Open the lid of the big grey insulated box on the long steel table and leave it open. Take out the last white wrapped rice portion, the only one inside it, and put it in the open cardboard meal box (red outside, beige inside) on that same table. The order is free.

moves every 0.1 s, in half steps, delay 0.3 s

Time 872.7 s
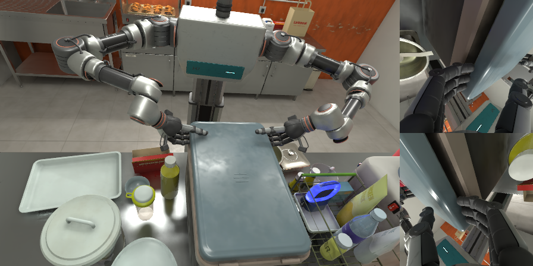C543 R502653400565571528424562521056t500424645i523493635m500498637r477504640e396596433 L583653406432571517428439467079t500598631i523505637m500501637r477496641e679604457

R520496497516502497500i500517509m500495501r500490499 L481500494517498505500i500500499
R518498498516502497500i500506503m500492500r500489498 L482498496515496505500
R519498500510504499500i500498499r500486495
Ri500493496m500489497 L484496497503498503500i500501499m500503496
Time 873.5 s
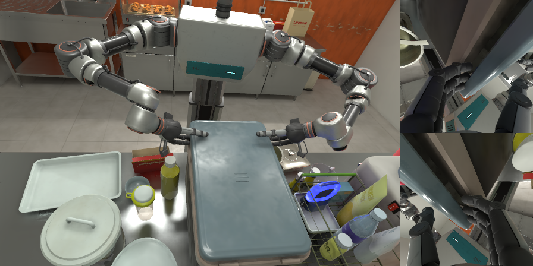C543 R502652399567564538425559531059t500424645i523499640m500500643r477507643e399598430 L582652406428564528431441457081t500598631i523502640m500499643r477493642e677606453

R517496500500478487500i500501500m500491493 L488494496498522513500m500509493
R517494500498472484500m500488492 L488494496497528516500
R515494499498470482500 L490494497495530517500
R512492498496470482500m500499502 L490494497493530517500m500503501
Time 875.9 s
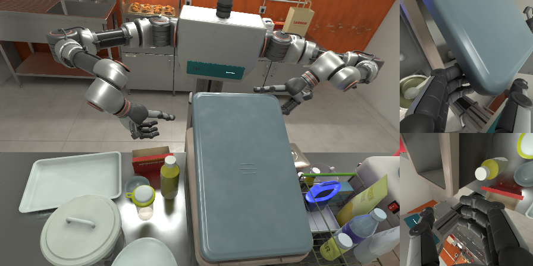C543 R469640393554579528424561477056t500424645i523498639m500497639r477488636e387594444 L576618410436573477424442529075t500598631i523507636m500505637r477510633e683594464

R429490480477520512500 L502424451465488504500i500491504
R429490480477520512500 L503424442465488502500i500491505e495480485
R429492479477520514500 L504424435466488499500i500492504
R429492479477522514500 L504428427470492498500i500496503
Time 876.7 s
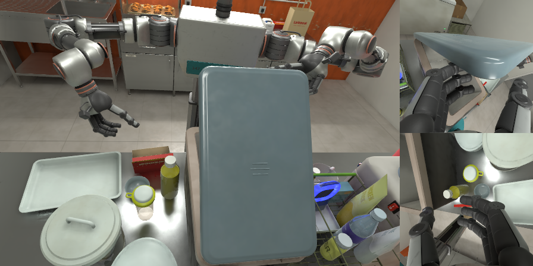C543 R437635383539590483408537487056t500424645i523498639m500497639r477488636e375591467 L577585387441550437419459543077t500598631i523497642m500503639r477510633e681587459

L503470399476492493500i500509494
R499502496 L497478397476490493500i500504497e473492454
L494486392476488493500i500495503
L489494391478488491500i500486509
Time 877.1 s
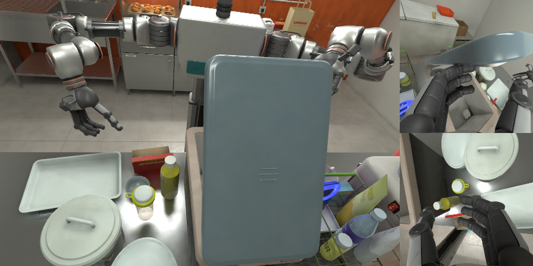C543 R426634380531589467405530493056t500424645i523498639m500497639r477488636e372592476 L579575367446539425416471545077t500598631i523508636m500503639r477510633e676586449

L489502391478488491500i500484510
L489508391478486493500i500484509
L492512393481486494500i500488507
L492516393481488494500i500498504e457508451
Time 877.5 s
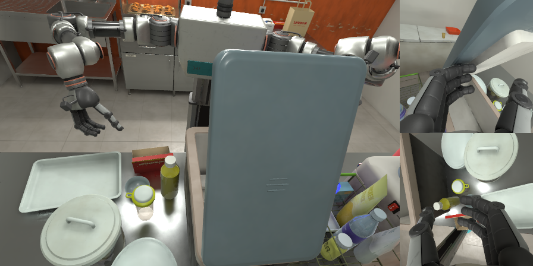C543 R426634380531589467405530493056t500424645i523498639m500497639r477488636e372592476 L580571344454528415411483542077t500598631i523504636m500503639r477510633e670585439

L492522393481488494500i500510500e453512451
Re500496500 L492526395482488496500e449520452
L491530397482490498500i500514496e447526451
Re498500501 L487536398486490496500e443524452
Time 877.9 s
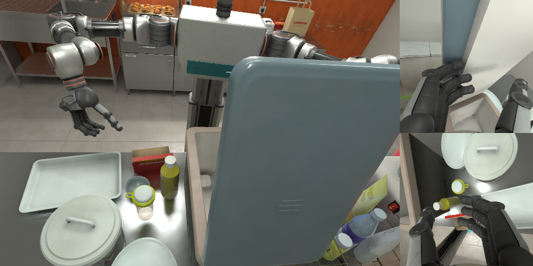C543 R426634380531589467405530493056t500424645i523498639m500497639r477488636e372591476 L580572321464515408407492535077t500598631i523487646m500503639r477510633e662587429

L487542398488490496500e437528452
L485544399490492497500e433522454
Re499502498 L487546409493492498500e430520459
L489530445
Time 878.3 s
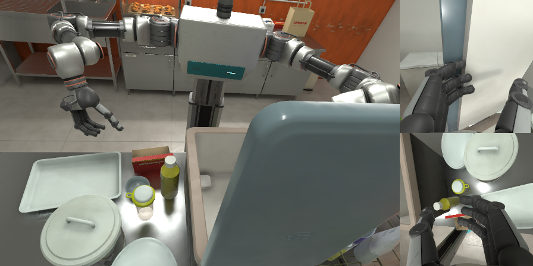C543 R427634380531589467405530493056t500424645i523498639m500497639r477488636e372591476 L582577299472504404404498528077t500598631i523490647m500503639r477510633e651591419

L498514484497498499500
L505502502
Lm500499501
hold
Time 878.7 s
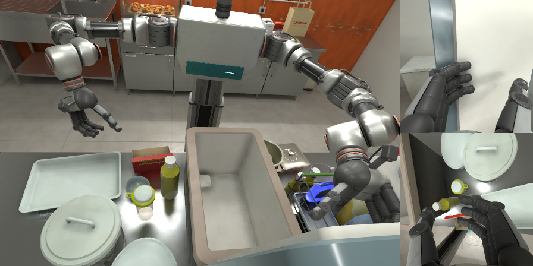C543 R425634379531589468405530493056t500424645i523498639m500497639r477488636e372592476 L579585283476501403403500524076t500598631i523500643m500504638r477510633e637595410

hold
R497504497e500492500 L495502498e499500498
R497504497 L495500498
Lm500499500
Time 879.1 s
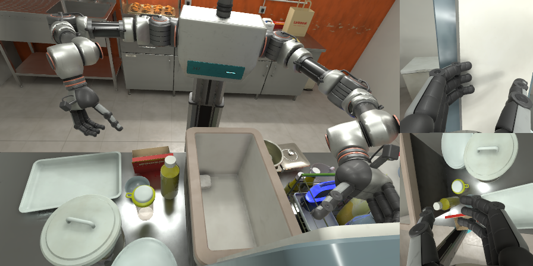C543 R426634380531589467405530493056t500424645i523498639m500497639r477488636e372592476 L581585283477500403403500523077t500598631i523500643m500503639r477510633e638595410

hold
hold
hold
L496506544t500481511i500464505m500451508r500461513
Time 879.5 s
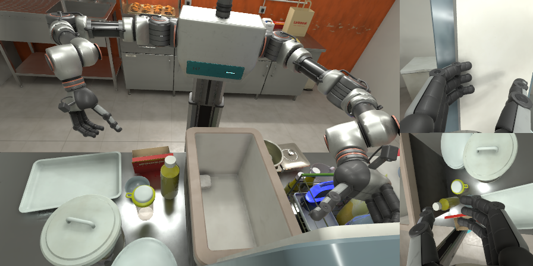C543 R426634379531589467405530493056t500424645i523498639m500497639r477488636e372591476 L580585283477500403403500523077t500598631i523500643m500503639r477510633e637595410

L494508591t500457514i500453505m500431505r500440514
L501510610t500464512i500456504m500449505r500446511
L503510611t500475506i500472500m500474499r500466503
L505516609t500486500i500483498m500496499r500482498e560524551
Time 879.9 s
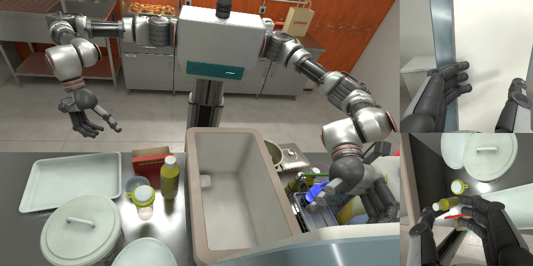C543 R425635379531589468405530493056t500424645i523498639m500497639r477488636e372591476 L579586289476500403403500524090t500592636i523487646m500484645r477496641e640597412

L507520604t500492500r500490499e559516553
L510524600503498501500t500495500e552514552
L514524595507496502500
L514520576516492503500
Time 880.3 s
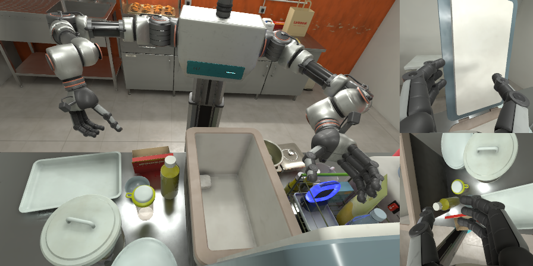C543 R426634379531589467405530493056t500424645i523498639m500497639r477488636e372591476 L580588313477500403403500523096t500559645i523450647m500445646r477450647e653605422

L511514555527486503500
L509510543533482503500
L508512542534482505500
L516520562534482505500
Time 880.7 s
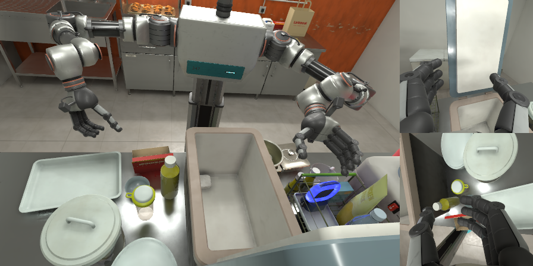C543 R426634379531589467405530493056t500424645i523498639m500497639r477488636e372591476 L582593332481507402402497519093t500556645i523446646m500445646r477446647e663607432

L526528586534482505500
L530530597534480505500
L531530599534480505500
L530530596536482504500
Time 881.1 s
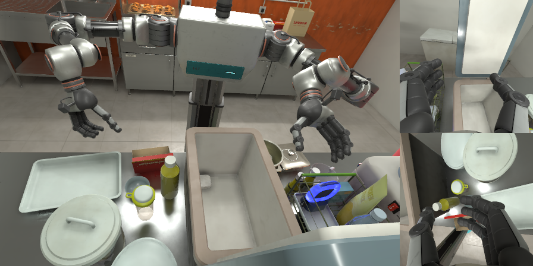C543 R425635379531589468405530493056t500424645i523498639m500497639r477488636e372591476 L585597344493530405401490504093t500556645i523446646m500445646r477446647e663603431

L527532594536482504500e510476511
L527532594536480504500e512480509
L530532596536480504500e510486509
L530532597536482504500e515470518
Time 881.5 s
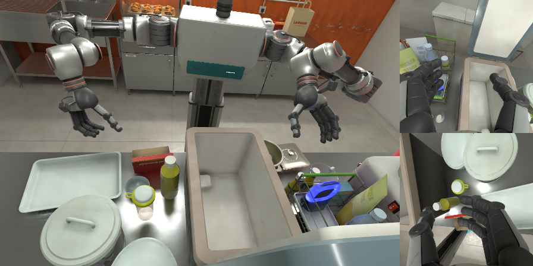C543 R426634379531589467405530493056t500424645i523498639m500497639r477488636e372591476 L592604366504552415402487488093t500556645i523446646m500445646r477446647e666600434

L530532597536482504500e521454524
Re498500501 L530530596536480504500e521452531
L531530595536480504500e521456535
L530532596536482504500e522468539
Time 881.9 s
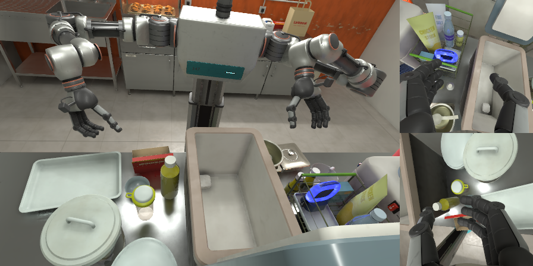C543 R426635379531589467405530493056t500424645i523498639m500497639r477488636e372591476 L598611387512571431405488472093t500556645i523446646m500445646r477446647e669595438

L530532596536482504500e522482539
L531534595536480504500e522496539
L529532589534482505500
L517518555522488503500
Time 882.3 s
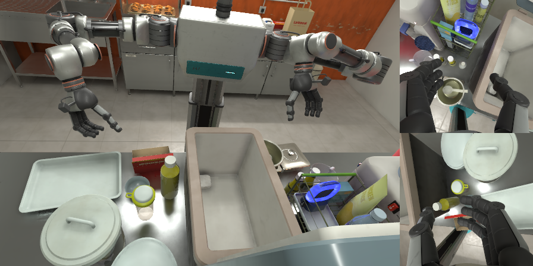C543 R426635379531589467405530493056t500424645i523498639m500497639r477488636e372591476 L604618408517586452410494457093t500556645i523446646m500445646r477446647e674587446

R500500500 L505506520509496501500
hold
hold
L500500500
